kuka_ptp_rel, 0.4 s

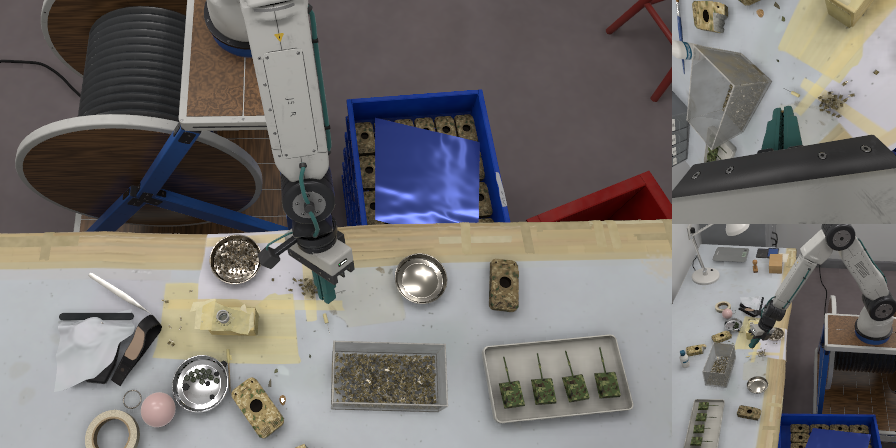R joints 76 27 124 -82 0 -38, 374 -599 86, 12 -47 -87, -66 61 -43, 3. Camera 363 -889 1136, 3 37 -93, 100 -3 2

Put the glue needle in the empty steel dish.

PTP_REL {A1 -4.73, A2 3.00, A3 -2.50, A4 -15.49, A5 -9.04, A6 21.65}
GRIP(0.0)
